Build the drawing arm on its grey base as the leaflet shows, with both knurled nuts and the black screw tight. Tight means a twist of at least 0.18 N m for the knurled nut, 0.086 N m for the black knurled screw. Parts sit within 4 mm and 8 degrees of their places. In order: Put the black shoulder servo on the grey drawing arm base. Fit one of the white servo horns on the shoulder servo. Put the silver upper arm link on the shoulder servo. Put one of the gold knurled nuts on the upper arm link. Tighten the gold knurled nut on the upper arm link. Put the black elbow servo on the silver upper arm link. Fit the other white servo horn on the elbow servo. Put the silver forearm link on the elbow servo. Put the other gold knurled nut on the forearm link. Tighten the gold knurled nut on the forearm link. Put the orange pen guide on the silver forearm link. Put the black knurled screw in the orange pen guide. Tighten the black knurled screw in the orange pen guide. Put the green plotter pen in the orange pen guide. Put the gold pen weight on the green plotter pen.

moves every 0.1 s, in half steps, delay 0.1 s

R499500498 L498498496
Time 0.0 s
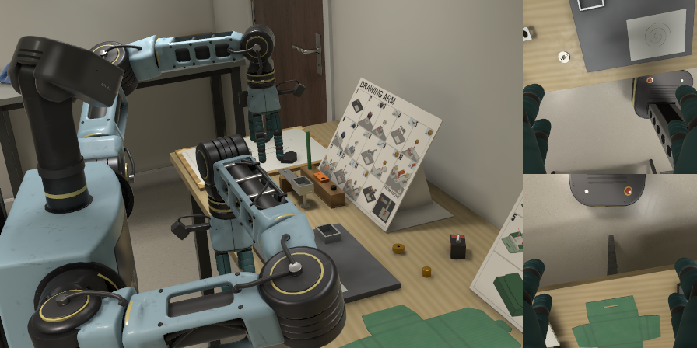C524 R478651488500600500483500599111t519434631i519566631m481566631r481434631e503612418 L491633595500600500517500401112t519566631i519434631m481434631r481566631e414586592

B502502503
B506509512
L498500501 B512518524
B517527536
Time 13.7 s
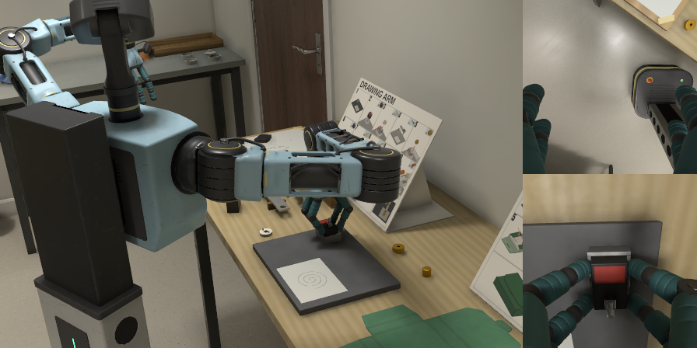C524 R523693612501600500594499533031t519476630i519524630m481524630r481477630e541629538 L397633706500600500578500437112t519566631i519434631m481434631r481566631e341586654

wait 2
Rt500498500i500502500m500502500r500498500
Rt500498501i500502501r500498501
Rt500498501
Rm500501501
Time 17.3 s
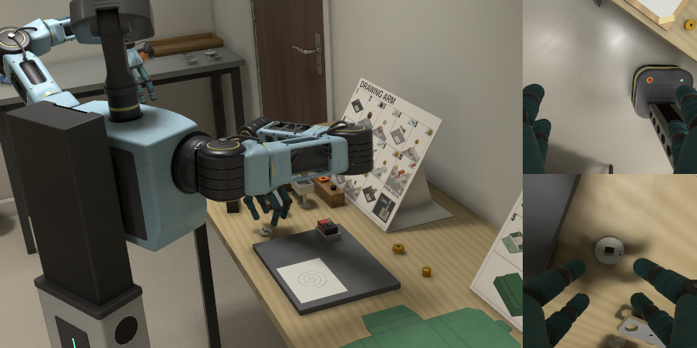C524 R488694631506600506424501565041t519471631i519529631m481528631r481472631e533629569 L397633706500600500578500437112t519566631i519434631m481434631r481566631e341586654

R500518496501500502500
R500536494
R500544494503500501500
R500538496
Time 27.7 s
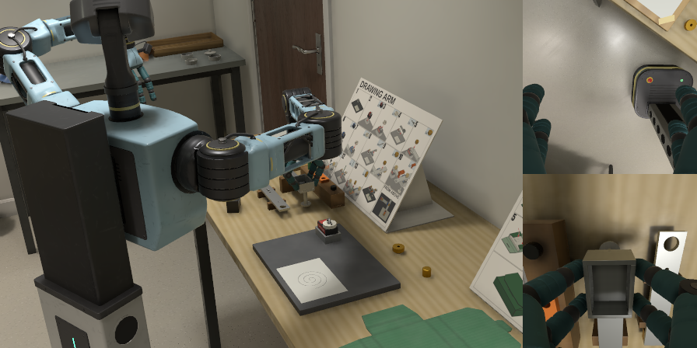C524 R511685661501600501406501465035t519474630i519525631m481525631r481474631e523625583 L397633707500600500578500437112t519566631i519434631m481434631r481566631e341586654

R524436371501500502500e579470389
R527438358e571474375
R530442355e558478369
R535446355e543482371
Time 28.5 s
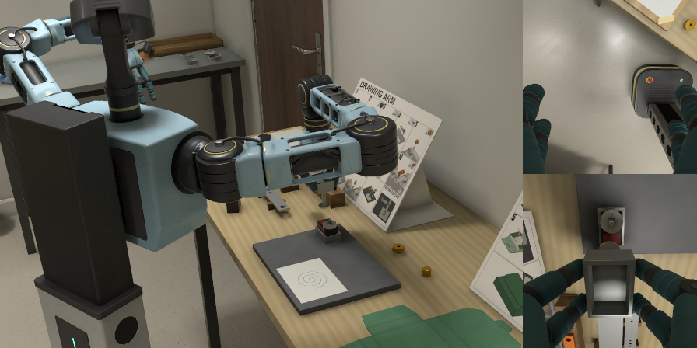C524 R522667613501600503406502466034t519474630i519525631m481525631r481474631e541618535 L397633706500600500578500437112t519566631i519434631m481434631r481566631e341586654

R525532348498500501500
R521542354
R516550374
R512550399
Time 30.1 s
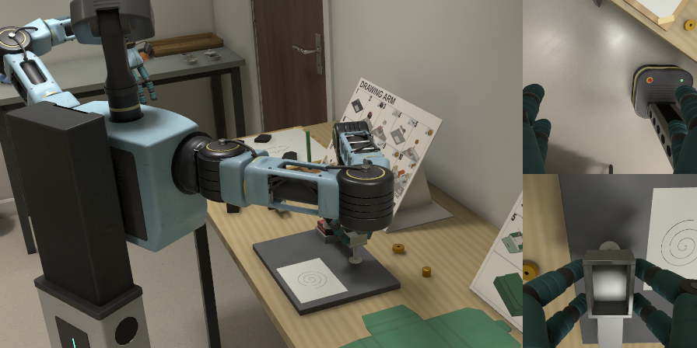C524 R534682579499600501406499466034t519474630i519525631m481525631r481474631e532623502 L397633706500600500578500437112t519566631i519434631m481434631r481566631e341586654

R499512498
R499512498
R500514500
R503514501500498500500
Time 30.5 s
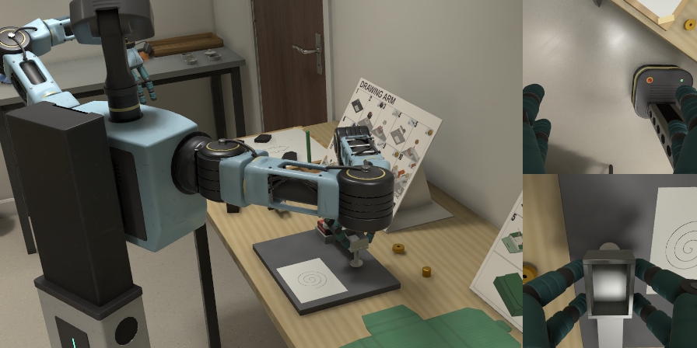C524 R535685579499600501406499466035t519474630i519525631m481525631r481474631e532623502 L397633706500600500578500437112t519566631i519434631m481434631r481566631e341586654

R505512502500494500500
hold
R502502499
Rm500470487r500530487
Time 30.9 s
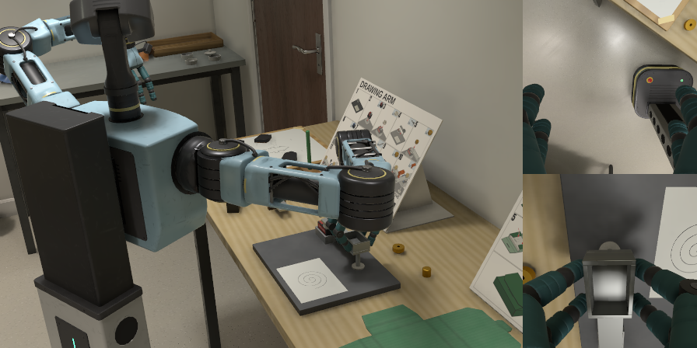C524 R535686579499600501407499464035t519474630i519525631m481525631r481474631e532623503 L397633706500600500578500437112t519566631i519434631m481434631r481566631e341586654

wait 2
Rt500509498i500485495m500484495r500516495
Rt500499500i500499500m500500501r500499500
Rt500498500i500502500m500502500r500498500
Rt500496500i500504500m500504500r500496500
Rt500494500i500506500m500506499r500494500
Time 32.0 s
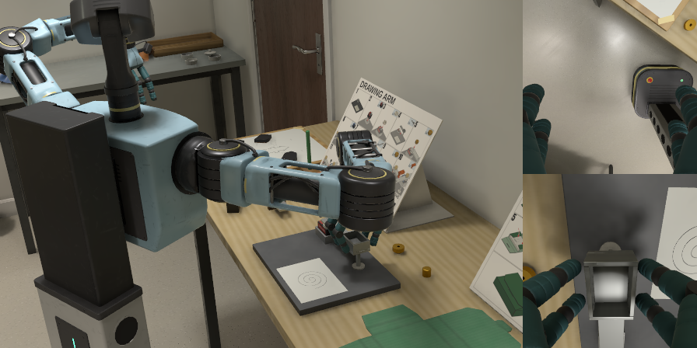C524 R535686579499600501407499464050t519467631i519533631m481533631r481467631e532623503 L397633706500600500578500437112t519566631i519434631m481434631r481566631e341586654

hold
R499478498
R503456501500498500500
R520442516502496499500
R543446534502490499500t500505500i500495500m500495500r500505500
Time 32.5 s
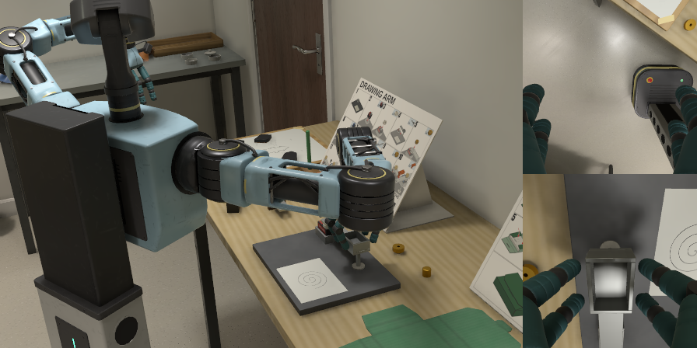C524 R537680580499600502407500463050t519467631i519533631m481533631r481467631e532623503 L397633706500600500578500437112t519566631i519434631m481434631r481566631e341586654

R570464557503480501500
R587488574505470502500t500505500i500495500m500495500e532494576 Le501500502
R587532574508462503500t500501500i500499500m500499500r500501500
R577570563510458502500t500506499i500492499m500492499r500508499
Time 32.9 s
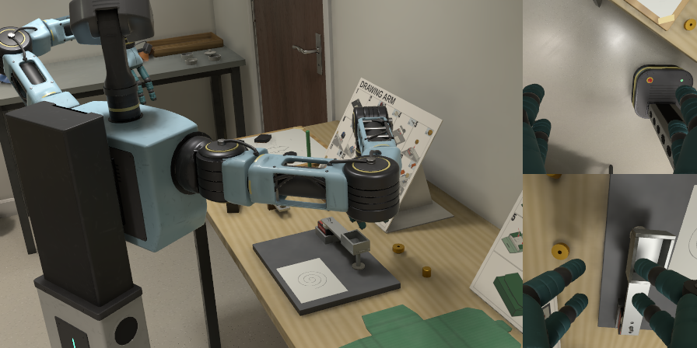C524 R550678592496600503414498448040t519472631i519528631m481528631r481471631e538622515 L397633706500600500578500437112t519566631i519434631m481434631r481566631e341586654

R556590546509464501500t500502500i500498500m500498500r500503500
R537588530506476498500t500505499i500493499m500492499r500507499
R520560516503488497500t500499500i500501500m500501500r500499500
hold
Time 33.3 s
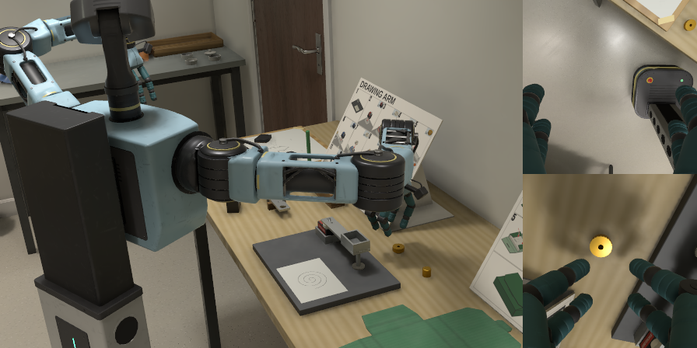C524 R558691599494600506424499435031t519476631i519524630m481523631r481476630e540626523 L397633706500600500578500437112t519566631i519434631m481434631r481566631e341586654

hold
R498502496502500499500
Rr500499501
hold
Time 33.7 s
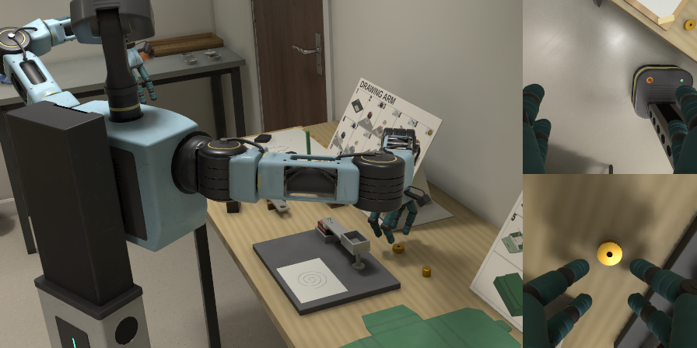C524 R559693599495600506425500434035t519474631i519525631m481525631r481474630e540626523 L397633706500600500578500437112t519566631i519434631m481434631r481566631e341586654

R499502498
R500518500
R499534498
R499540498
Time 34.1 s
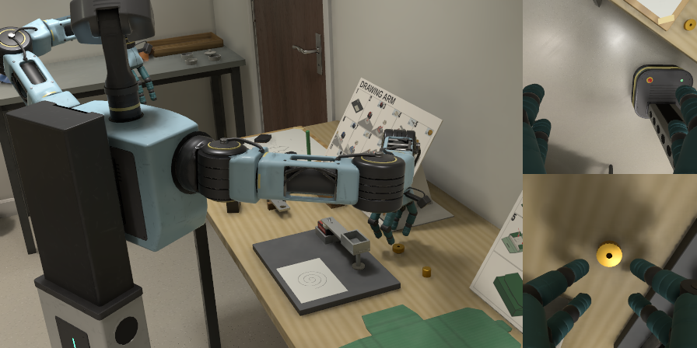C524 R559696599495600506425500434035t519474631i519526631m481526631r481474631e540627524 L397633706500600500578500437112t519566631i519434631m481434631r481566631e341586654

R499534498
R499520498
R499508498
hold
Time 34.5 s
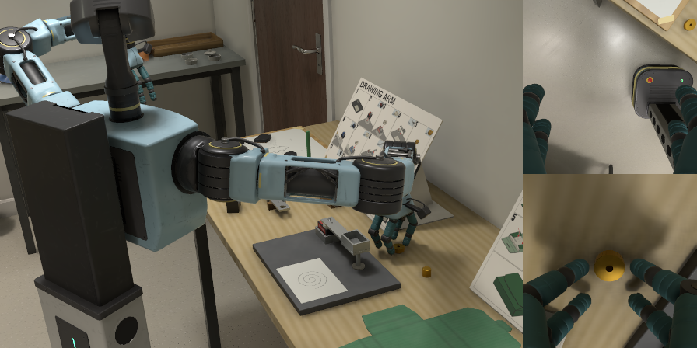C524 R559701599495600506425500434035t519474631i519526631m481526631r481474631e540628524 L397633706500600500578500437112t519566631i519434631m481434631r481566631e341586654

Rt500504501i500496501m500496501r500506500
hold
Rt500505500i500496500m500496500
Rt500506500i500495500m500494500r500506500
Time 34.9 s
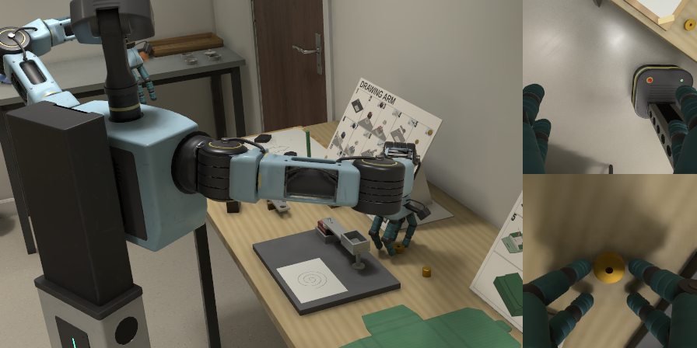C524 R559701599495600506425500434028t519478631i519522631m481522631r481479631e540629524 L397633706500600500578500437112t519566631i519434631m481434631r481566631e341586654

Rt500503499i500497499m500497499r500503499
Rt500505499i500492498m500492498r500508498
Rt500506498i500491497m500491497r500509497
hold
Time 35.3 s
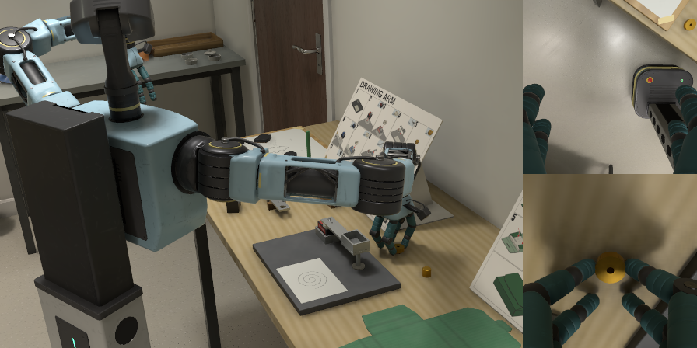C524 R559701599495600506425500434021t519482631i519519631m481515630r481486630e540629524 L397633706500600500578500437112t519566631i519434631m481434631r481566631e341586654

Ri500491498
hold
hold
R493472503500492500500
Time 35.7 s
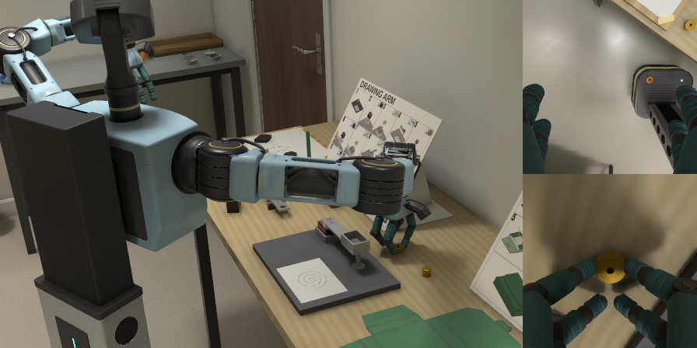C524 R559701599495600506425500434021t519482631i519519631m481511628r481490628e540629524 L397633706500600500578500437112t519566631i519434631m481434631r481566631e341586654

R483446507500480500500
R461420516500460500500e503476507
R438412524500442500500e504472509
R410414529500440500500
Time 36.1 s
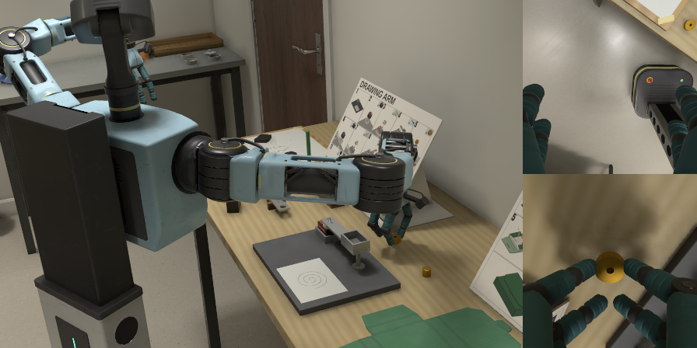C524 R555691601494600506436501423021t519482631i519519631m481511628r481490628e540625524 L397633706500600500578500437112t519566631i519434631m481434631r481566631e341586654

R390424527500446500500
R374438525499446503500
R370454522499440503500
R382474519499440503500
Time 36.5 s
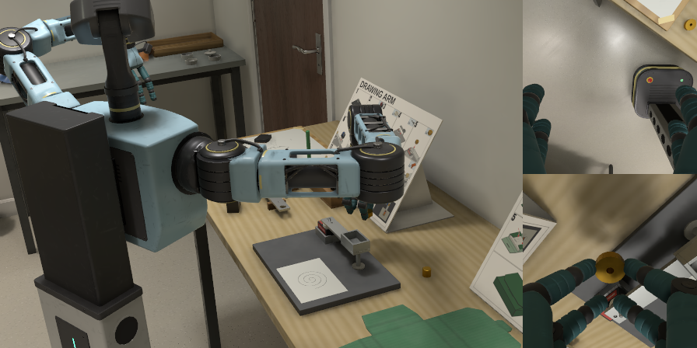C524 R532678607493600503472501404020t519482631i519519631m481511628r481490628e541622529 L397633706500600500578500437112t519566631i519434631m481434631r481566631e341586654

R402492515499446503500
R438502509501466502500
R470502502501484502500
hold
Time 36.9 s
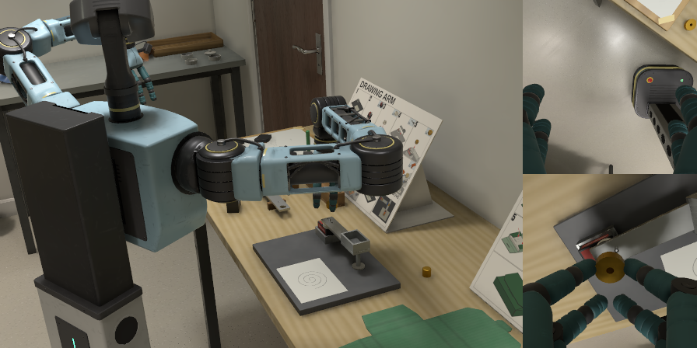C524 R520677609492600501495500400020t519482631i519519631m481511628r481490628e541623534 L397633706500600500578500437112t519566631i519434631m481434631r481566631e341586654

hold
hold
R500516500497500503500e501498508
R503532501496500506500
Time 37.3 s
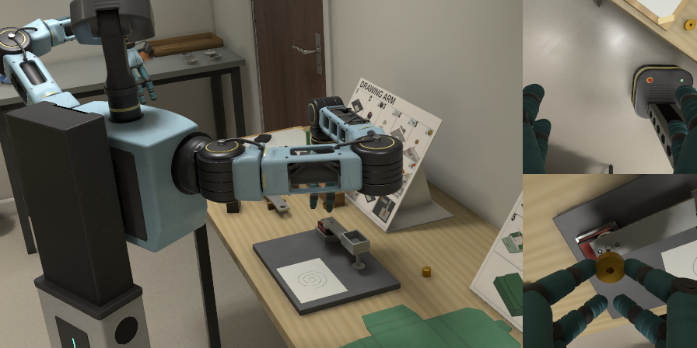C524 R519677609491600501496500400020t519482631i519519631m481511628r481490628e541622534 L397633706500600500578500437112t519566631i519434631m481434631r481566631e341586654

R503534501
R502526499
R501516497
R501512497
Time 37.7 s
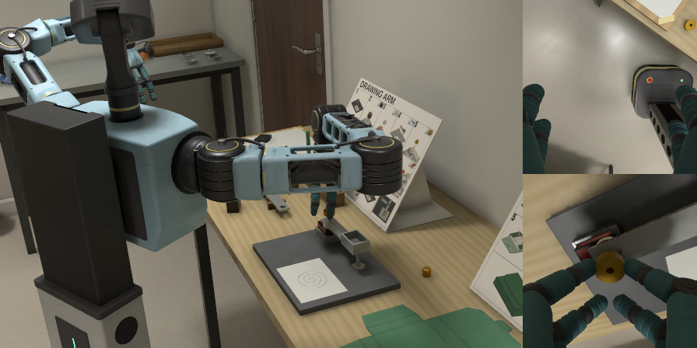C524 R520683609488599499496499400020t519482631i519519631m481511628r481490628e541624535 L397633706500600500578500437112t519566631i519434631m481434631r481566631e341586654

R499508498
R499504498
hold
hold
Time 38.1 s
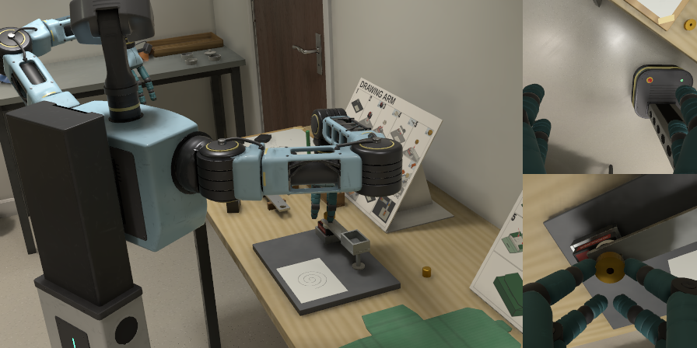C524 R520684609489599499496499400020t519482631i519519631m481511628r481490628e541624535 L397633706500600500578500437112t519566631i519434631m481434631r481566631e341586654

R500500504500548500500t500508497i500487495m500495498r500505498
R502500510500594500500t500512496i500480492m500489496r500511496
R506500515501628502500r500510496
R510500513501636502500t500513496i500479492m500492497e500496494
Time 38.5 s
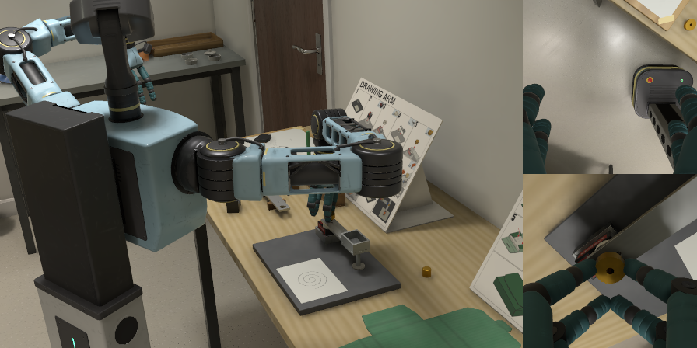C524 R520684611489599504453498412019t518482631i519518631m481506627r481494627e541625534 L397633706500600500578500437112t519566631i519434631m481434631r481566631e341586654

R514500512500638500500i500480492
R516500508500638500500t500511496i500481492m500494497r500506497
R517500504502638499500i500482493m500495498r500505498
R518500501502638499500t500510497i500483493m500496498r500504498
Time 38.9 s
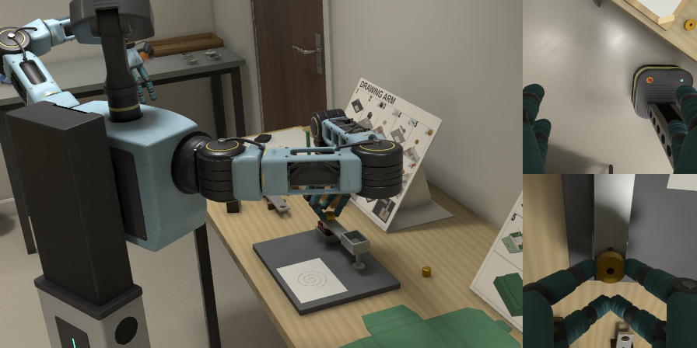C524 R523684613496599511402499479019t518483631i519518631m481506627r481494627e541624532 L397633706500600500578500437112t519566631i519434631m481434631r481566631e341586654

R518500497500638500500i500483494m500497499e501494502
R517500493500638500500t500509497i500484494r500503499
R515500489500638500500m500497499
R514498487502638499500i500485494m500498499r500502499
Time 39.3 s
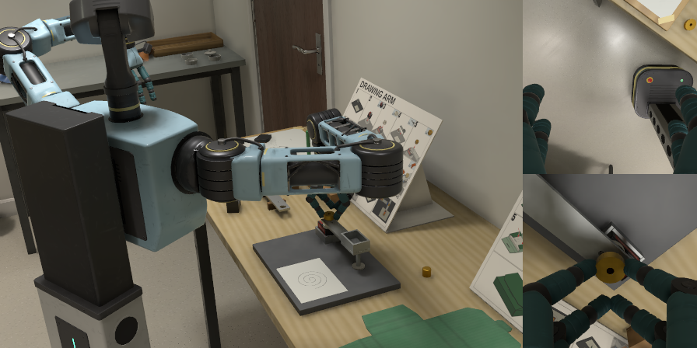C524 R527684612507599509427499568019t518482631i519518631m481507628r481494628e541624533 L397633706500600500578500437112t519566631i519434631m481434631r481566631e341586654

R511498485502638499500
R507500482500638500500t500508498i500485495
R503500481500638500500e501502513
R500500480500638500500e501496513
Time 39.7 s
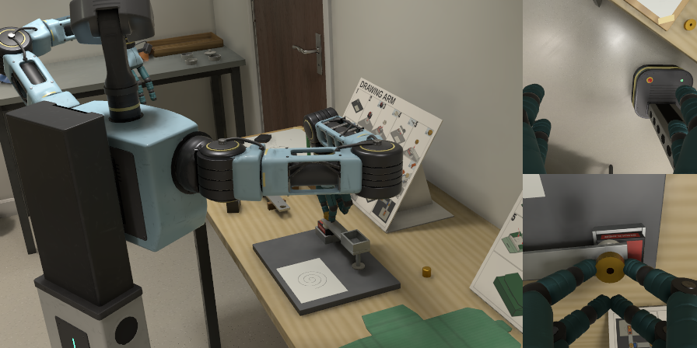C524 R528684609511599502493499600020t518482631i519518631m481507628r481494628e541625534 L397633706500600500578500437112t519566631i519434631m481434631r481566631e341586654

R496500480502638499500
R492500482502638499500i500487495m500499499r500502499
R489500483500638500500r500501499
R487500486500638500500i500488496m500499500
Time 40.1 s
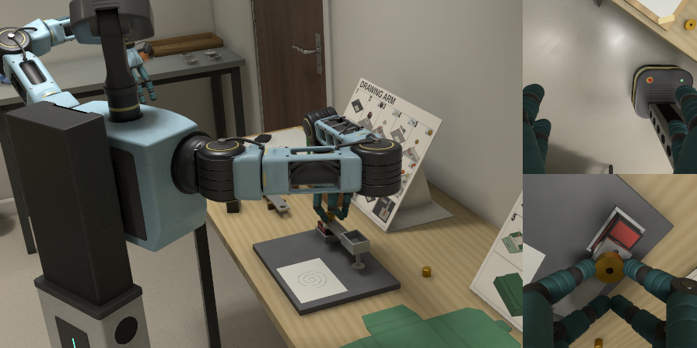C524 R527684606509599493571499571020t518482631i519518631m481507627r481494627e541625536 L397633706500600500578500437112t519566631i519434631m481434631r481566631e341586654

R485500489500638500500e500500506
R482500493500638500500i500487495
R481500497500638500500
R483500501500638500500
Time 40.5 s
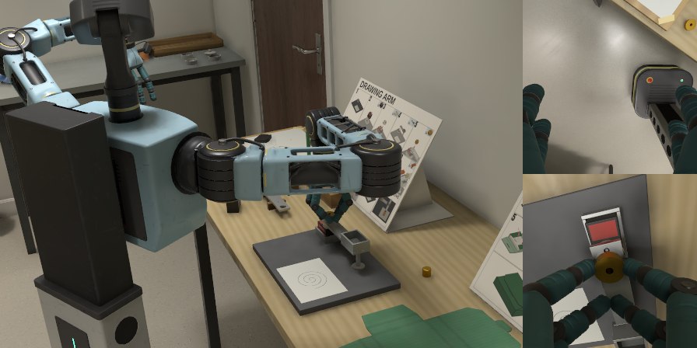C524 R523684605499599488598499482020t518482631i519518631m481507628r481493627e541626537 L397633706500600500578500437112t519566631i519434631m481434631r481566631e341586654

R484500504500638500500
R485500506500630500500e500498496
R490498506500594500500e500498496
R494500502500552500500t500506498i500491497r500501500
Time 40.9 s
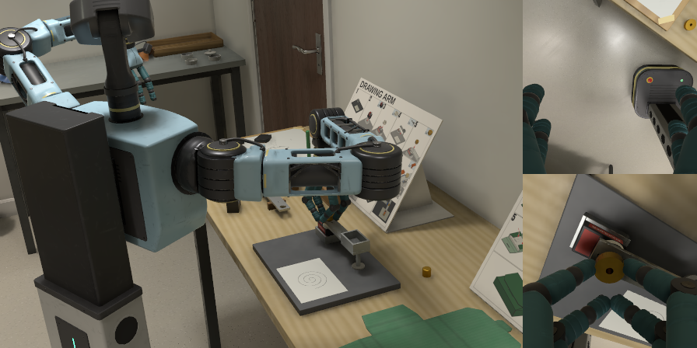C524 R521684606492599491566499425020t518482631i519518631m481507628r481493627e541626536 L397633706500600500578500437112t519566631i519434631m481434631r481566631e341586654

R497500499500520500500t500502499i500497499m500499500r500501500
Rt500499500i500501500m500501500r500499500
Rt500497500i500503500m500503500r500497500
Rt500495500i500505500m500506500r500495500
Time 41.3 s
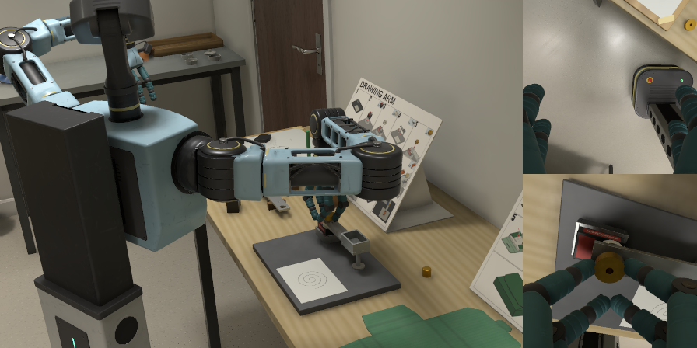C524 R520684607491599492559499419025t518479631i519520631m481509628r481491628e541626536 L397633706500600500578500437112t519566631i519434631m481434631r481566631e341586654

Rt500494500i500506500m500511502r500489502
Rt500497500i500503500m500512503r500488503
Rt501500500m500510502r500490503
Rt500501500r500493502
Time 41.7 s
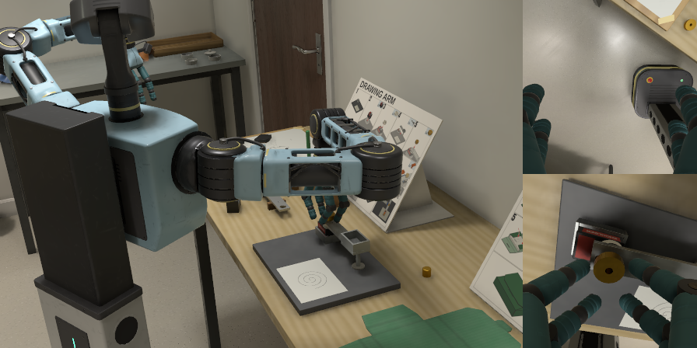C524 R520684606491599492559499419033t518475631i519524631m481520630r481481630e541626536 L397633706500600500578500437112t519566631i519434631m481434631r481566631e341586654

Rt500501500
hold
Rm500501501
Rr500499500
hold
R501498497500494500500
R504496494500456500500
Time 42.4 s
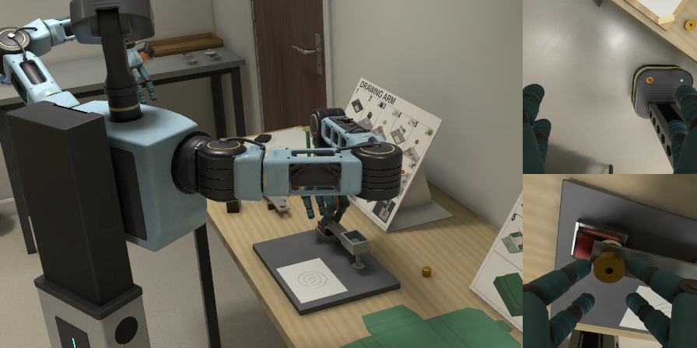C524 R520684606491599492560499420032t518476631i519524631m481523631r481477631e541626536 L397633706500600500578500437112t519566631i519434631m481434631r481566631e341586654

R507496491502412499500
R511496489502382499500
R515498489502370499500e501490502
R518498492500368500500
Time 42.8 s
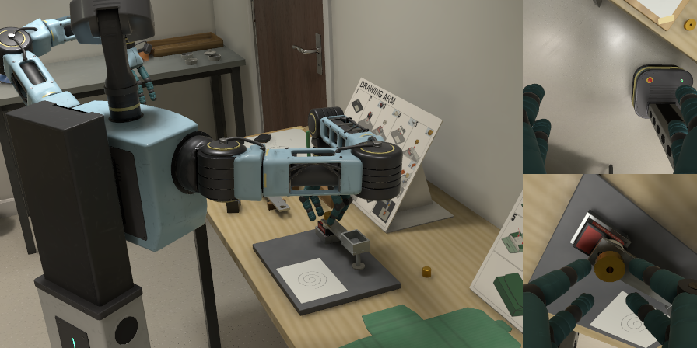C524 R522683605497599489592499461032t518476631i519524631m481523631r481477631e541626536 L397633706500600500578500437112t519566631i519434631m481434631r481566631e341586654

R520498496500368500500
R518498501500370500500
R517500504500370500500
R515500509501368502500
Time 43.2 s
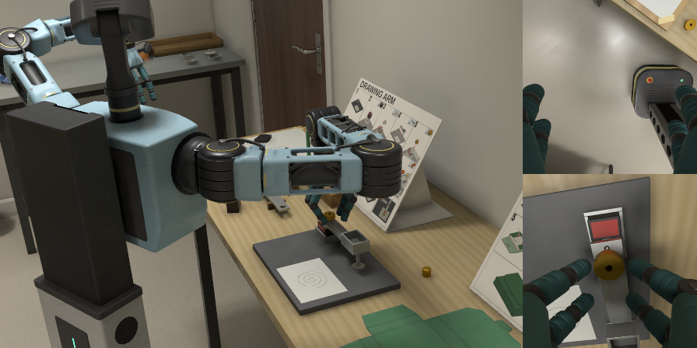C524 R526683605506599491587499550032t518476631i519524631m481523631r481477631e541625536 L397633706500600500578500437112t519566631i519434631m481434631r481566631e341586654

R514500512501368502500e500492496
R510498513500368500500
R506498515500370500500
R503498516500370500500
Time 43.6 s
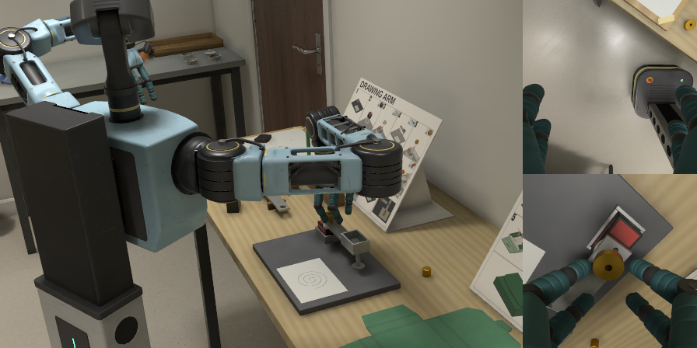C524 R528683608510599498523500597032t518476631i519524631m481523631r481477631e541624535 L397633706500600500578500437112t519566631i519434631m481434631r481566631e341586654

R501500517501368502500
R496500517500368500500e500496496
R491500515500368500500e500492500
R488498514500368500500
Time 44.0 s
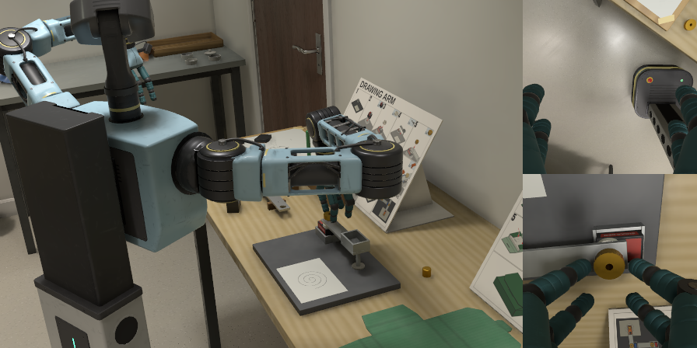C524 R528683611508600505453499588032t518476631i519524631m481523631r481477631e541624534 L397633706500600500578500437112t519566631i519434631m481434631r481566631e341586654

R485498511500370500500
R483500507500370500500
R480500504500368500500
R480500500500368500500
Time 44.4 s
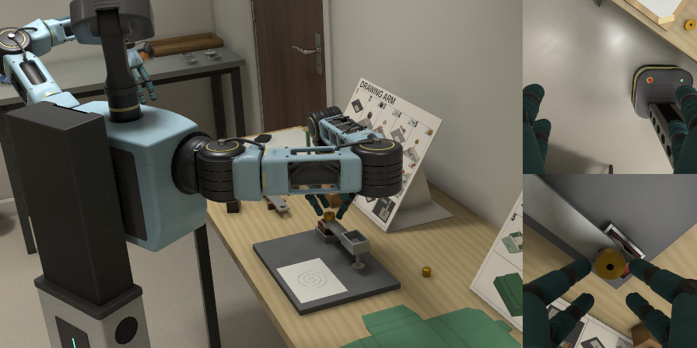C524 R525683613502600509404499526032t518476631i519524631m481523631r481477631e541624534 L397633706500600500578500437112t519566631i519434631m481434631r481566631e341586654

R481498497499368498500e500496506
R482500493499370498500e500492506
R483500490499370498500
R485500485500368500500
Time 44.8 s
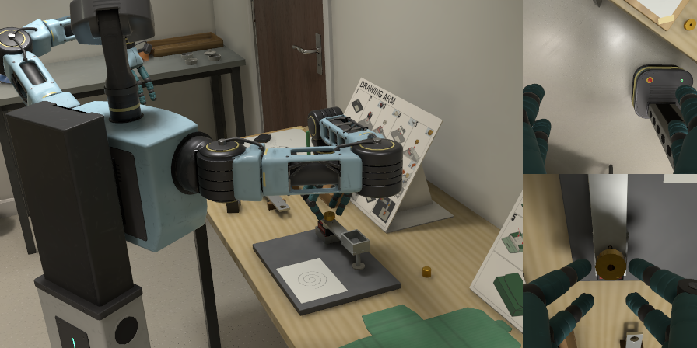C524 R522683613496600507415500447032t518476631i519524631m481523631r481477631e541624535 L397633706500600500578500437112t519566631i519434631m481434631r481566631e341586654

R489502483500376500500t500506500i500495500m500494500r500505500
R492502486500414500500
R497500493500458500500t500506500i500495500m500494500r500505500
Rt500501500i500499500m500496500r500505500
